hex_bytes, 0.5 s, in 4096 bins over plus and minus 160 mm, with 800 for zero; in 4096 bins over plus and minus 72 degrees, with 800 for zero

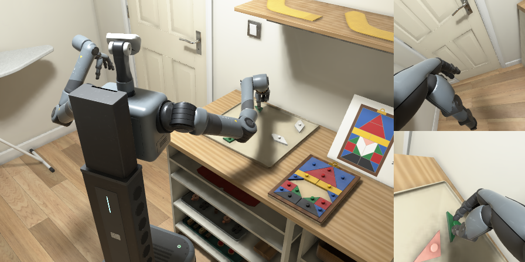R 305 1059 1756, 0 100 0, 35 0 94, 2, tips 16 32 124, 24 57 125, 6 44 71, -13 40 64. L -507 877 1827, 0 100 0, -42 0 -91, 96, tips 17 13 122, 29 -106 123, 6 -107 125, -18 -107 121. Base. Camera 1105, -2 57 82, 100 3 0

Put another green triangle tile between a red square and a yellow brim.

6785176747F97F9953FFF80080080080080080080080080080080D802800800800800800800000800800800800800800800800800800800800800800800
